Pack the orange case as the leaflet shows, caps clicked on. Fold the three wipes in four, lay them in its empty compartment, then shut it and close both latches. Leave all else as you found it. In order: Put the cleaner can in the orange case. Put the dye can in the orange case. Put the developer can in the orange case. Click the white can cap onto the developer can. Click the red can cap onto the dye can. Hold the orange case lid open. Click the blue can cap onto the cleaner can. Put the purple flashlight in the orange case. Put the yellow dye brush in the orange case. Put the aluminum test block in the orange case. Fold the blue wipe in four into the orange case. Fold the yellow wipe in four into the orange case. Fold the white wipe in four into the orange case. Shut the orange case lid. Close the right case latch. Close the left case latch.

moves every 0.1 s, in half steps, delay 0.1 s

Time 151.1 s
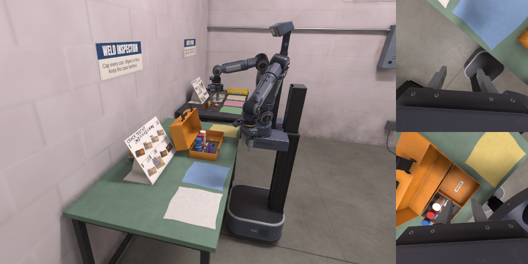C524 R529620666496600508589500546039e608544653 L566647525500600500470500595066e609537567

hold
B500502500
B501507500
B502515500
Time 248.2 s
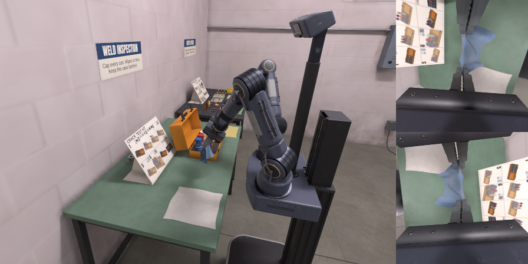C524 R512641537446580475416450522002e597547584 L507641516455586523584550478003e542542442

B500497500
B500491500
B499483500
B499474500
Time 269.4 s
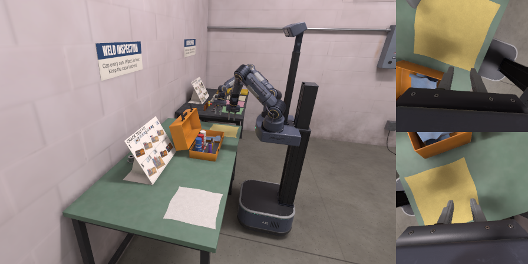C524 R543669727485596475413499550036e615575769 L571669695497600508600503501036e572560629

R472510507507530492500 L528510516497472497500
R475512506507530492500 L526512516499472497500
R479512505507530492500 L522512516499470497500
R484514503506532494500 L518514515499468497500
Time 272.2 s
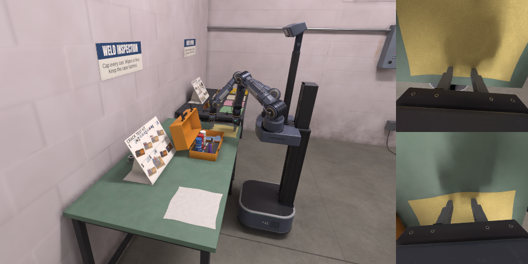C524 R533700725500600500527500596039e587588744 L583700711500600500527500596039e583576668

hold
R501502496 L503504499
R501506496 L503510499
R501508496 L501514498
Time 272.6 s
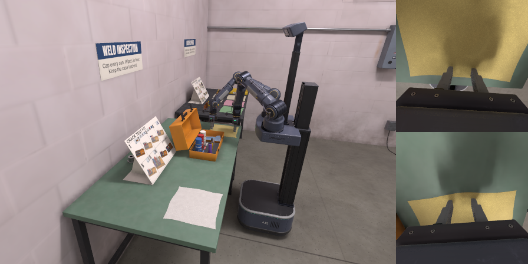C524 R532701725500600500527500596039e586588744 L583701711500600500527500596039e583576668

R499508496 L501512498
R499506496 L501506498
R501506496
hold
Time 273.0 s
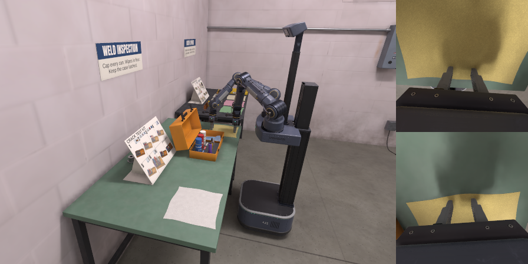C524 R532703724500600500527500596039e586589743 L583703711500600500527500596039e583578669

hold
R501500498500502500495 L501500496500500500495
hold
R503502499500500500495
hold
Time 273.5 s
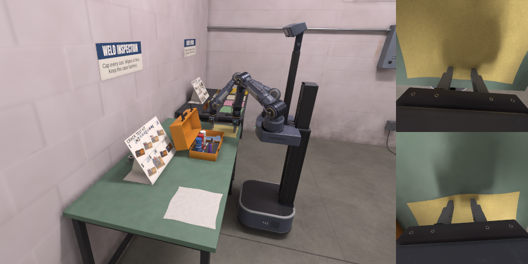C524 R532703724500600500527500596034e585590743 L583703711500600500527500596034e583578669

hold
R503502499500500500494 L501502498500500500494
hold
R503502499500500500494
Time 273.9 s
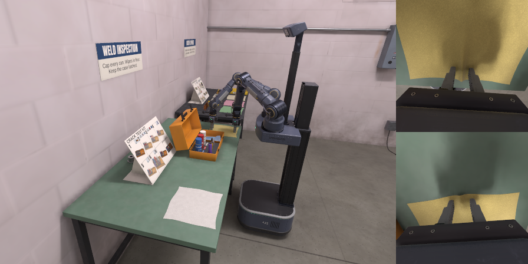C524 R532703724500600500527500596034e585590743 L583703711500600500527500596028e583578669

hold
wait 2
R501502498500500500494 L501500498500500500494
hold
hold
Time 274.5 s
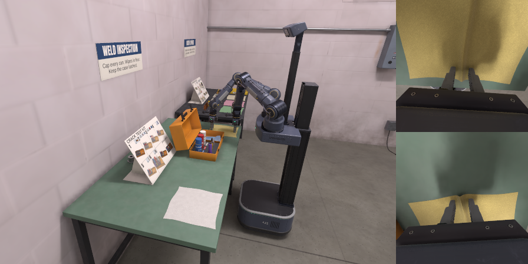C524 R532703724500600500527500596028e585590743 L583703711500600500527500596028e583578669

hold
hold
hold
R503502499500500500494 L503502499500500500494
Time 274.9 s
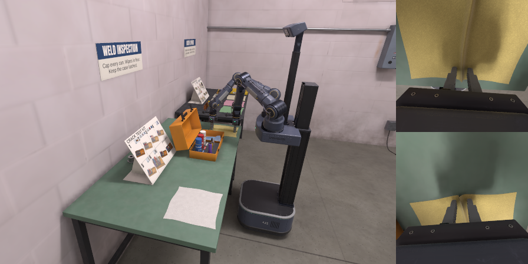C524 R532703724500600500527500596022e585590743 L583703711500600500527500596022e583578669

hold
hold
hold
R503502499501500498494 L501500498500500500495
hold
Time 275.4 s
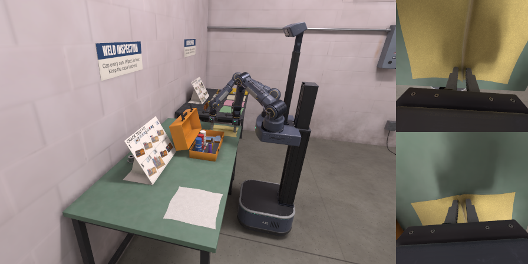C524 R532703724500600500527500596016e585590743 L583703711500600500527500596016e583578669

hold
hold
R503502499500500500497 L503502499500500500496
hold
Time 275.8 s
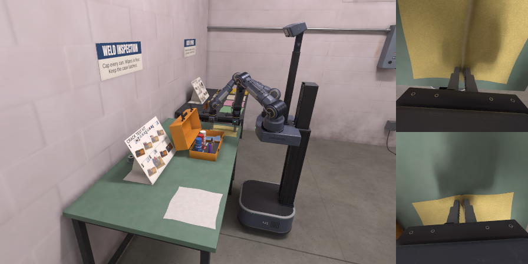C524 R532703724500600500527500596005e585590743 L583703711500600500527500596005e583578669

L501500496499500502504
R503502499500500500497 L501500496499500502497
hold
hold
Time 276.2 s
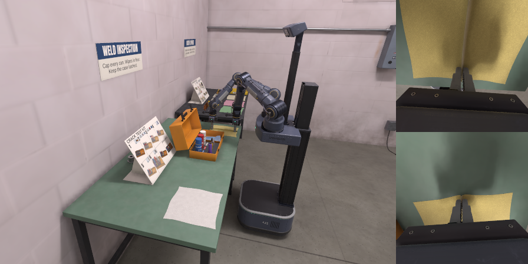C524 R532703724500600500527500596002e585590743 L583703711500600499527501596004e583578669

L503502499500500500497
hold
R503502499500500500504
hold
L501502498500500500497
hold
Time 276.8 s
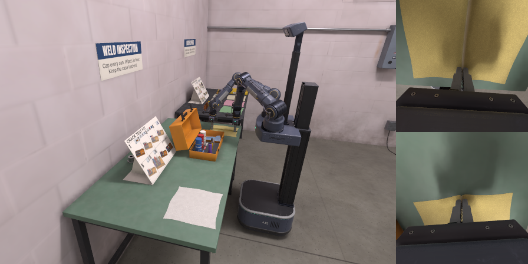C524 R532703724500600500527500596002e585590743 L583703711500600499527501596002e583578669

hold
L503500499502500501504
hold
L501502498500500500500
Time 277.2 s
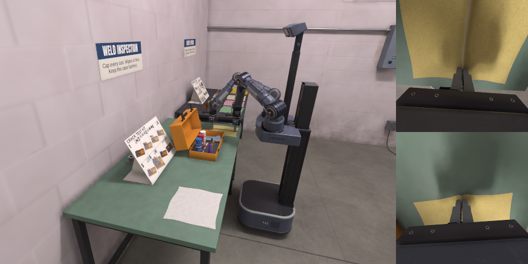C524 R532703724500600500527500596002e585590743 L583703710500600500527500596002e583578669

hold
hold
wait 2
R503494499 L501494498
R503486499 L501484498
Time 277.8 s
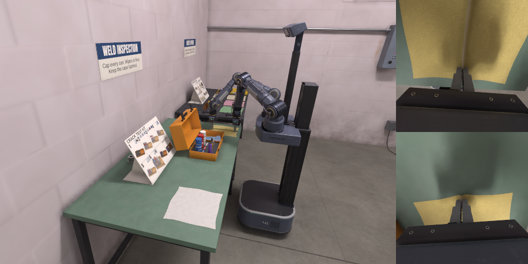C524 R532703724500600500527500596002e585590743 L583703710500600500527500596002e583578669

R501476496 L502478501
R501472496 L503474499
R501470498 L503472499
R503468499 L503468499e494484481
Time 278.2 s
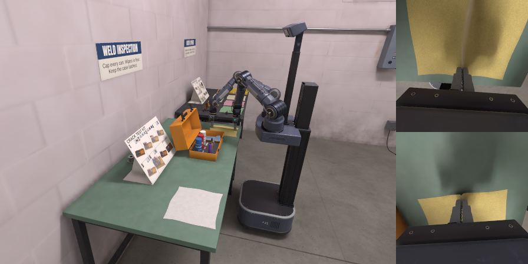C524 R532698724500600500527500596002e587587743 L583698711500600500527500596002e584575667

R503464499 L503466499
R501464498 L501462498
R501460498 L501460498
R501460498 L501460498
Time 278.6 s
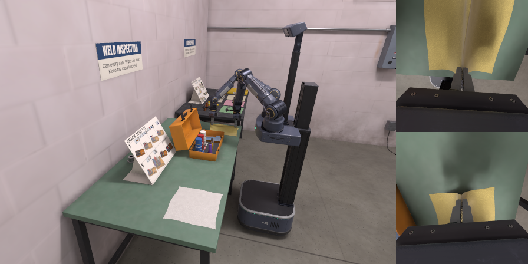C524 R532691724500600500527500596002e589582743 L583690711500600500527500596002e584570663

R501460498 L501462498
R501460496 L501462496
R502462494 L500462494
R499464491 L499464491
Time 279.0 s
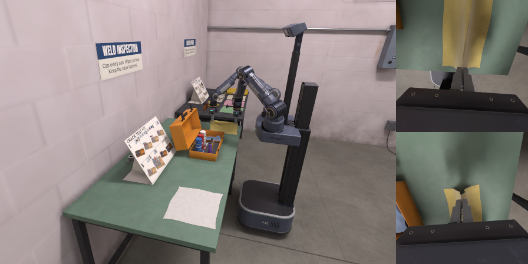C524 R532683724500600500527500596002e592577743 L583683710500600500527500596002e585565659

R498466489 L498466489
R497470484 L497470484
R496470482 L497472480
R495472477 L495472477
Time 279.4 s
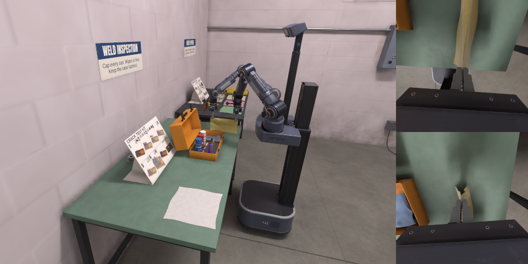C524 R531675721500600500527500596002e594573742 L582675708500600500527500596002e585560654

R494474475 L495474477
R495478473e496500492 L494478475
R493480472 L494482470
R494486470 L494484470
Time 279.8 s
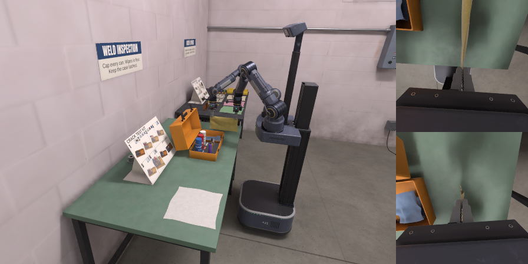C524 R530670716500600500527500596002e594572740 L581670703500600500527500596002e586556648

R493488466 L492488468
R492490468 L493490466
R492490468 L493490466
R494492468 L492492469
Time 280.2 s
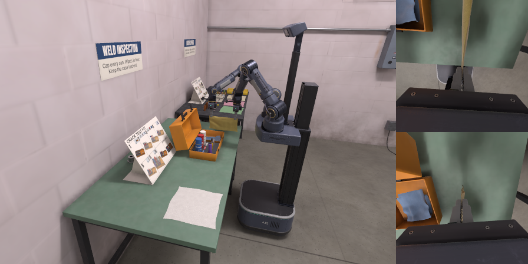C524 R528668709500600500527500596002e592572736 L579668696500600500527500596002e586553642

R497494480 L496496482
L501498492
hold
hold
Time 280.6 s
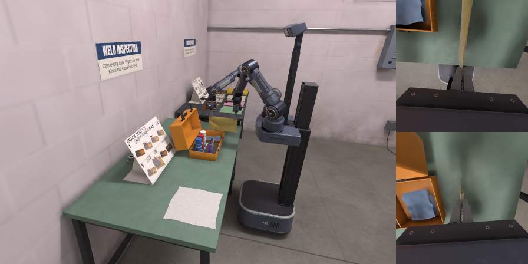C524 R527667706500600500528500596002e591572734 L578667692500600500527500596002e586552639

R501498498
hold
L502500501
hold
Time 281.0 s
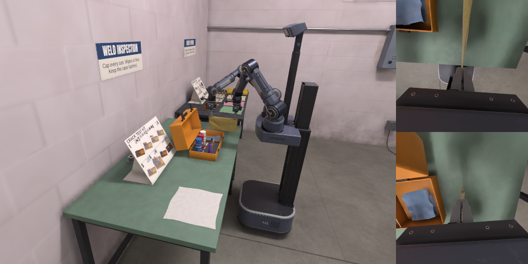C524 R527667706500600500527500596002e591572734 L578667692500600500527500596002e586552639

L502498501
hold
hold
hold
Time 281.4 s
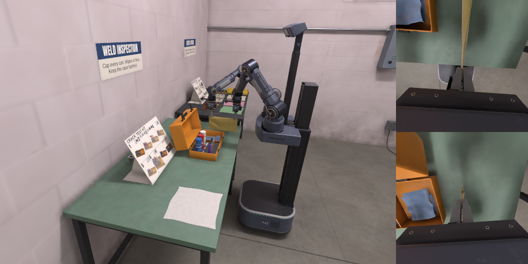C524 R527667706500600500527500596002e591572734 L578667693500600500527500596002e586552639

hold
hold
hold
hold
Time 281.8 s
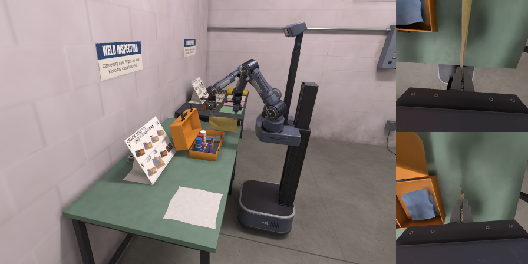C524 R527667706500600500527500596002e591572734 L578667693500600500527500596002e586552639

R503508503496500501500 L503510503496500501500
R504518508493500502500 L504518506493500502500
R505522510490500503500 L505522510490500503500
R507522511490500503500 L504522512490500505500
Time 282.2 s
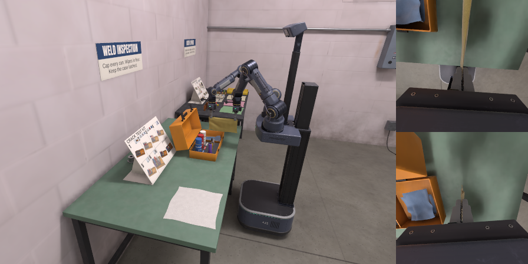C524 R527670707500600496527504596002e591573735 L578669694499600496527504596002e586553642

R507522515490500503500 L507522515490500503500e497522539
R509522518490500503500 L509522518490500503500e497526539
R507522522490500503500 L508522520492500504500
R508522524490500503500 L509524522492500504500
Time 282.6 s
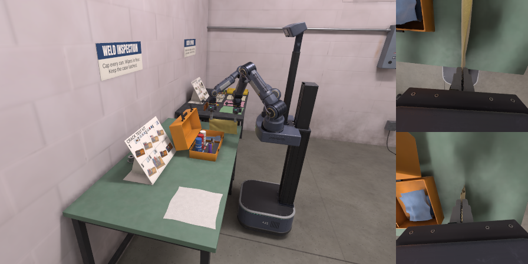C524 R529675711498599489527511596002e592575741 L579675698497599489527512596002e586558650

R508520524490500503500 L508522524490500503500
R508522524490500503500 L508524524490500503500
R509524522490500503500 L508524524490500503500
R510522520490500503500 L509522522490500503500
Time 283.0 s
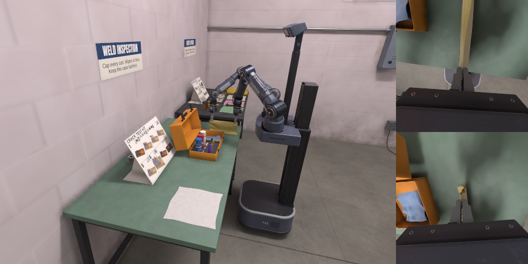C524 R530680717496598482527519594002e594578748 L581680703495598482527519594002e587564660

R509522522490500503500 L509522522492500504500
R508522524490500503500 L509522522492500504500
R508522524490500503500 L509522522490500503500
R509522522492500504500 L509522522490500503500
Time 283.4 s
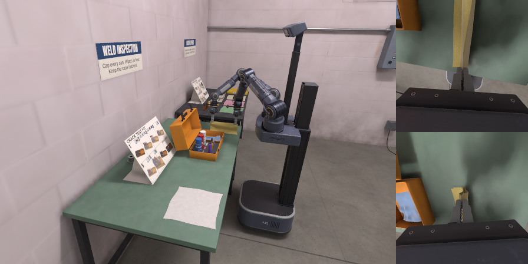C524 R532685722494596475526526593002e596582755 L582685709493596475526526593002e590570669

R509524522492500504500 L509524522490500503500
R509522522490500503500 L509524522492500504500
R507520524490500503500 L507522522492500504500
R508522524490500503500 L508522524490500503500
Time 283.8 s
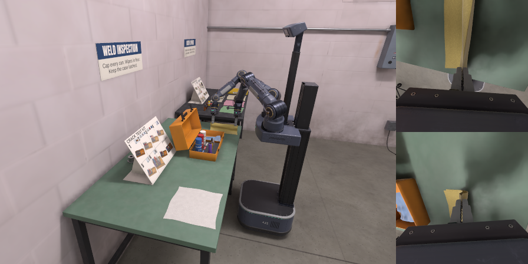C524 R533691728492594468526533591002e598587762 L584691714491594468525533591002e593579677

R509522522490500503500 L509522522491500501500
R507522522490500503500 L509524522491500501500
R508522520490500503500 L507522522492500504500
R508518520490500503500e519538530 L508520520492500504500
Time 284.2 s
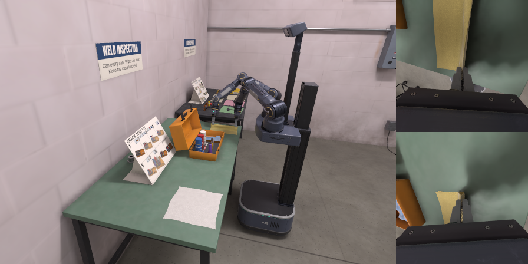C524 R534695732490592462525539589002e602594768 L585695719490592462525539588002e596588684

R508514520490500503500 L506516519490500503500
R509514518490500503500 L507514517490500503500
R507510515490500503500 L507510515490500503500
R506508513492500504500 L506508513492500504500
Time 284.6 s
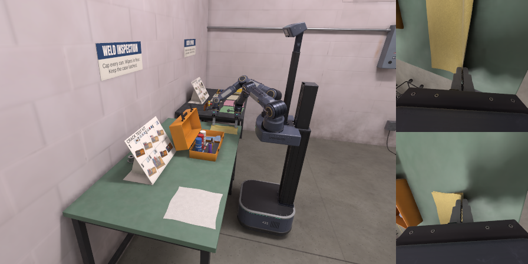C524 R536700738488588454524547585002e606601774 L587700724488588455524547585002e600598689

L504504508495502502500
R502500501
R501498498500500500500 L501498496500500500500
hold
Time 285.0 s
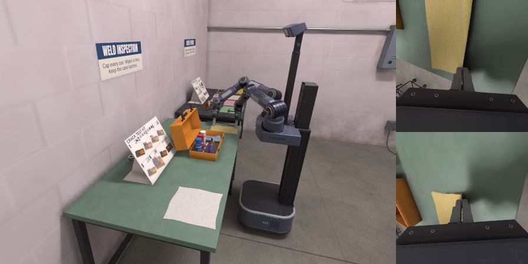C524 R536701739487587452523550584002e607604777 L587701726486586452524550583002e603604691

hold
hold
R501498496
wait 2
L501498496
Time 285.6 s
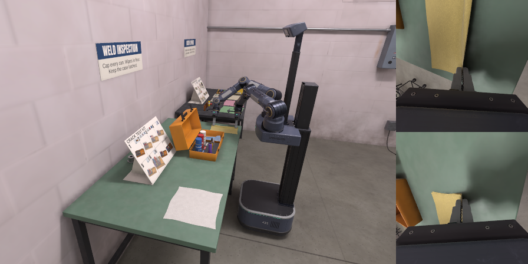C524 R536701739487587452523550583002e607604777 L587701726486587452524550583002e603603691

hold
hold
R503494499500500500515 L500496500500500500515
R502490501500500500528 L501490503500500500528
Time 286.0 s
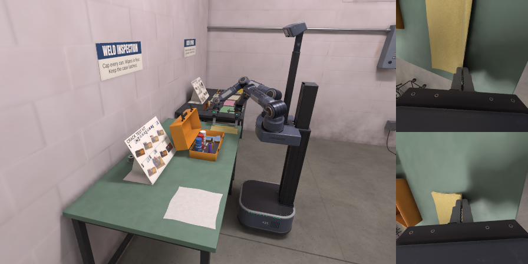C524 R536701739487587452523550583002e607604776 L587701726486587452524550583002e603603691

R503486503 L503486503
R504484506 L505484504
R506480508 L506482506
R504474512 L505476510
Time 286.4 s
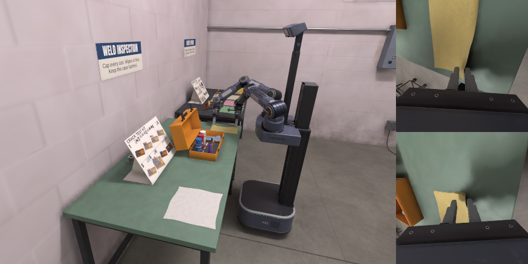C524 R537698740487587452523550583029e608602777 L588698727487586452524550583019e603603691

R505466515 L505466515
R505460515 L505460515
R504472506 L504472508
hold
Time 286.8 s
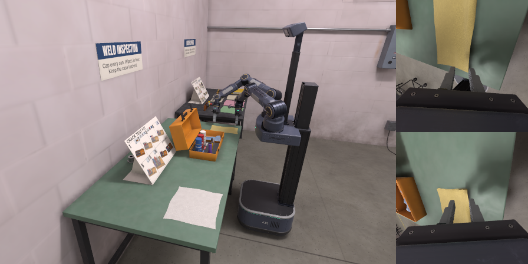C524 R538691744487587452523550583030e611598778 L589691731487587452524550583030e605601691

hold
hold
R505494498502488505500 L494496487503512497500
R509490499505476510503 L487492478507526492503
